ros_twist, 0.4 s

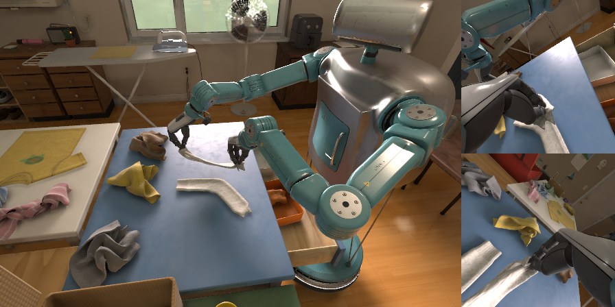R 673 -86 234, -2 0 -100, 100 -7 -2, 0, tips 13 42 124, 22 47 125, 4 50 127. L 477 31 234, 0 -1 -100, -47 88 -1, 0, tips 15 -44 122, 21 -54 125, 5 -51 124. Base. Camera 608 659 785, -13 -77 -63, -99 16 1

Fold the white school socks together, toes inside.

right_twist: {linear: {x: 0.000, y: 0.000, z: 0.000}, angular: {x: 0.00, y: 0.00, z: 0.00}}
right_gripper: {position: 0.000}
right_thumb: {thumb_x: 0.000, thumb_y: 0.000, thumb_z: 0.000}
right_index: {index_x: 0.000, index_y: 0.000, index_z: 0.000}
right_middle: {middle_x: 0.000, middle_y: 0.000, middle_z: 0.000}
left_twist: {linear: {x: 0.000, y: 0.000, z: 0.000}, angular: {x: 0.00, y: 0.00, z: 0.00}}
left_gripper: {position: 0.000}
left_thumb: {thumb_x: 0.000, thumb_y: 0.000, thumb_z: 0.000}
left_index: {index_x: 0.000, index_y: 0.000, index_z: 0.000}
left_middle: {middle_x: 0.000, middle_y: 0.000, middle_z: 0.000}
cmd_vel: {linear: {x: 0.000, y: 0.213}, angular: {z: -0.003}}
